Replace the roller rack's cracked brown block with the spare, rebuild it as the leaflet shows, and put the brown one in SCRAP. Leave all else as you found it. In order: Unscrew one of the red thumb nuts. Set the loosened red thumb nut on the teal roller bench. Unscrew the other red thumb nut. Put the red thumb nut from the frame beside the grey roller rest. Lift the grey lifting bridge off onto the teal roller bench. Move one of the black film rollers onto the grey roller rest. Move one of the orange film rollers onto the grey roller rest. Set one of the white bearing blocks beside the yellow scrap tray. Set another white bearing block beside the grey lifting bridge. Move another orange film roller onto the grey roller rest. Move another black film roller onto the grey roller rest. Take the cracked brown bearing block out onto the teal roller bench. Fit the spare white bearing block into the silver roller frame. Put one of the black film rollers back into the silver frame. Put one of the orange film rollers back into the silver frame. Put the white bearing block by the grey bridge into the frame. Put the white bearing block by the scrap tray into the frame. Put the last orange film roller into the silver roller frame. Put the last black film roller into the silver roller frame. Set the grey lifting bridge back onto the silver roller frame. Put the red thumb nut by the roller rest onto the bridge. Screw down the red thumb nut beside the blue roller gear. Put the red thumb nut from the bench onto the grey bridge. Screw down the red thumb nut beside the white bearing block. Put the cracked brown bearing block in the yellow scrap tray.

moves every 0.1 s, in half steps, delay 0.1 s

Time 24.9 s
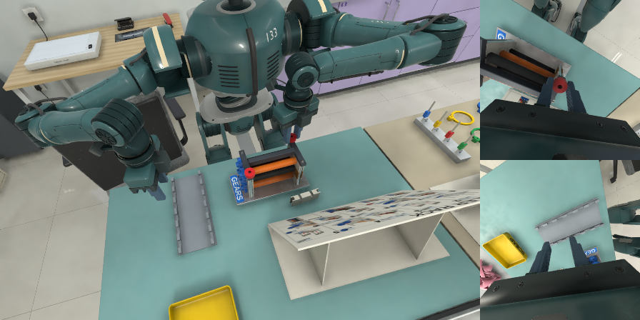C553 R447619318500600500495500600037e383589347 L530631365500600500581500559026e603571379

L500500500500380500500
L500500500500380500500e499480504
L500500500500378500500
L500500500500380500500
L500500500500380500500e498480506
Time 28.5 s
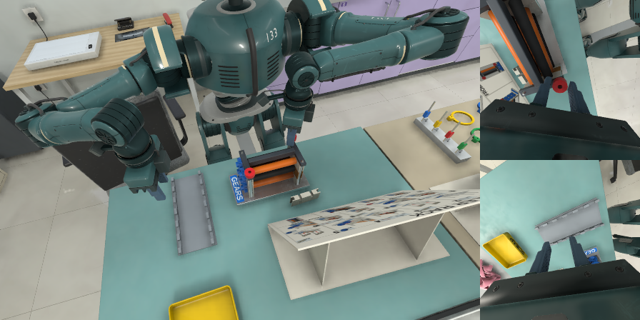C553 R447619318500600500495500600037e383589347 L530631365500600500540500591034e603569380

L500500500500620500500
L500500500500620500500e501512498
L500500500500620500500
L500500500500622500500
L500502500500622500500
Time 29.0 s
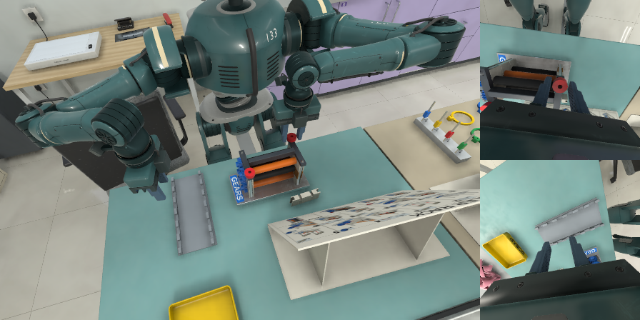C553 R447619318500600500495500600037e383590347 L530631365500600500600500504034e604573379

L500502500500620500500e499510497
L500500500500620500500
L500500500501612498489
L500500500501572498500
hold
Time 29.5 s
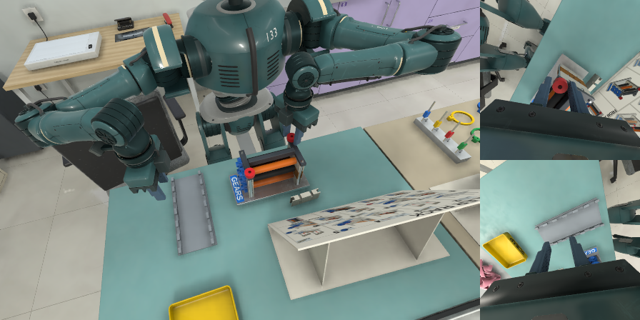C553 R447619318500600500495500600037e383589347 L530631365500600501553500415029e604577379

hold
hold
hold
L500498500499450502500
L500498500499402502500e501486504
L500498500500382500500
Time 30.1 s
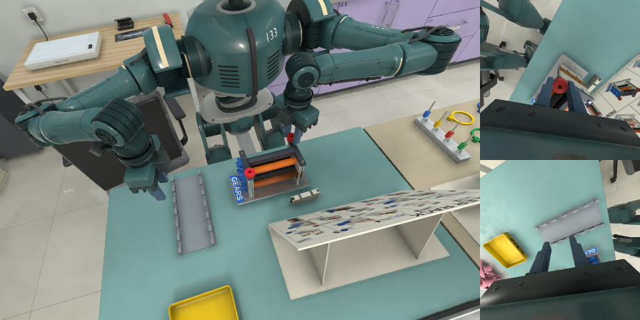C553 R447619318500600500495500600037e383589347 L530631365500600500569501427027e604578379

L500498500500380500500
L500498500500378500500e499482504
L500498500500378500500
L500498500500380500500
L500498500500380500500
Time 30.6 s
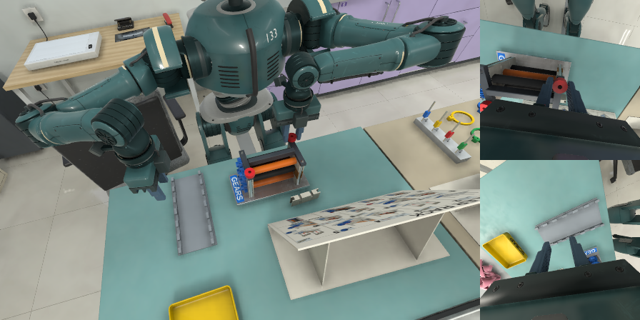C553 R447619318500600500495500600037e383590347 L530631365500600501596500529027e604573379

L500498500500378500500e497478503
L500498500500380500500
L500498500500380500500
L500498500500378500500e497482503
L500498500500380500500
